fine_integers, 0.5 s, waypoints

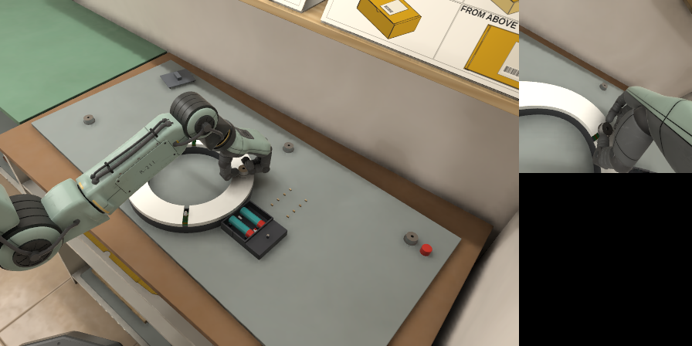R 661 -86 808, 0 -1 -100, 97 -26 0, 16, tips 22 32 129, 23 80 131, 8 52 89, -13 48 80. Base. Camera 168 -549 1510, 53 45 -72, 68 -73 5
66144,-8639,80753,24865,19105,-64,1571,2209,3150,12878,2290,8026,13085,824,5237,8900,-1336,4846,7958,0,0,0

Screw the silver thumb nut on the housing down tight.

66357,-8591,80653,18044,25712,0,1601,2215,3157,12879,2256,8023,13075,824,5241,8915,-1339,4833,7885,0,1,1
